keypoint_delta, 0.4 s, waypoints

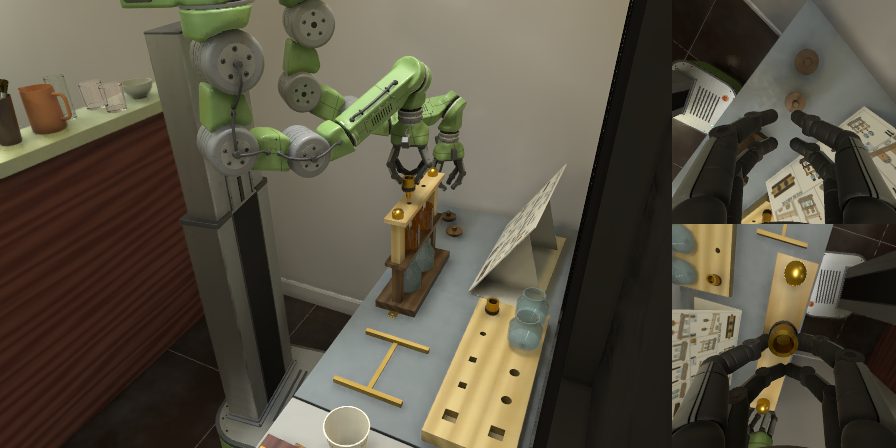R 154 554 1153, 0 100 0, -97 0 23, 24, tips 19 -20 147, 18 20 147, -18 7 142, -18 -4 142. L 312 725 1437, 0 100 0, 98 0 20, 14, tips 18 15 147, 18 -15 147, -18 -15 146, -18 15 146. Base. Camera 878, -3 51 86, 100 6 0

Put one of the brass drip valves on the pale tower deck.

R502507500485500503514500497t500518493i500475490m500489495r500511494 L500500500t500500500i500500500m500499500r500500500 B500500500
